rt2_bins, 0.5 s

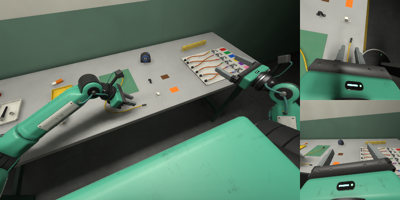R 398 -508 1024, 98 16 -7, 17 -98 10, 110. L 488 -91 869, 0 -65 -76, -100 0 0, 32. Camera 122 -31 1354, 55 -23 -80, -39 -92 0

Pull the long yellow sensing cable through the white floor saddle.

0 128 128 128 128 128 128 0 128 124 115 129 128 127 182
